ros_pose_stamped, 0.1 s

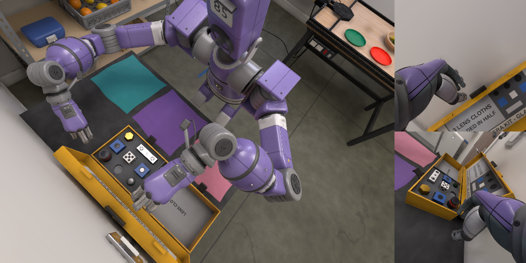R 584 -202 924, 10 4 -99, 21 98 6, 43, tips 15 18 125, 23 76 125, 6 76 125, -10 40 66. L 608 138 1137, 48 -7 -88, -87 10 -48, 13, tips 15 -33 124, 24 -61 126, 6 -61 125, -10 -40 66. Base. Camera 641 188 1663, -44 -13 -89, -64 73 21
right_pose: {position: {x: 0.5844, y: -0.2021, z: 0.9245}, orientation: {x: 0.108, y: 0.993, z: 0.026, w: 0.047}}
right_gripper: {position: 0.0430}
right_thumb: {thumb_x: 0.0148, thumb_y: 0.0178, thumb_z: 0.1246}
right_index: {index_x: 0.0234, index_y: 0.0758, index_z: 0.1252}
right_middle: {middle_x: 0.0059, middle_y: 0.0756, middle_z: 0.1250}
right_ring: {ring_x: -0.0100, ring_y: 0.0401, ring_z: 0.0662}
left_pose: {position: {x: 0.6079, y: 0.1377, z: 1.1367}, orientation: {x: -0.643, y: 0.724, z: -0.191, w: 0.160}}
left_gripper: {position: 0.0130}
left_thumb: {thumb_x: 0.0152, thumb_y: -0.0329, thumb_z: 0.1245}
left_index: {index_x: 0.0237, index_y: -0.0612, index_z: 0.1256}
left_middle: {middle_x: 0.0060, middle_y: -0.0606, middle_z: 0.1250}
left_ring: {ring_x: -0.0097, ring_y: -0.0397, ring_z: 0.0662}
base: {forward: 0.0000, left: 0.0000, turn_left: 0.000}

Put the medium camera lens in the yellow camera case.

right_pose: {position: {x: 0.5949, y: -0.2129, z: 0.9216}, orientation: {x: 0.093, y: 0.993, z: 0.031, w: 0.062}}
right_gripper: {position: 0.0432}
right_thumb: {thumb_x: 0.0148, thumb_y: 0.0177, thumb_z: 0.1246}
right_index: {index_x: 0.0239, index_y: 0.0762, index_z: 0.1252}
right_middle: {middle_x: 0.0060, middle_y: 0.0751, middle_z: 0.1250}
right_ring: {ring_x: -0.0098, ring_y: 0.0400, ring_z: 0.0659}
left_pose: {position: {x: 0.6196, y: 0.1303, z: 1.1310}, orientation: {x: -0.640, y: 0.717, z: -0.218, w: 0.172}}
left_gripper: {position: 0.0129}
left_thumb: {thumb_x: 0.0152, thumb_y: -0.0330, thumb_z: 0.1245}
left_index: {index_x: 0.0237, index_y: -0.0609, index_z: 0.1252}
left_middle: {middle_x: 0.0068, middle_y: -0.0607, middle_z: 0.1255}
left_ring: {ring_x: -0.0097, ring_y: -0.0407, ring_z: 0.0662}
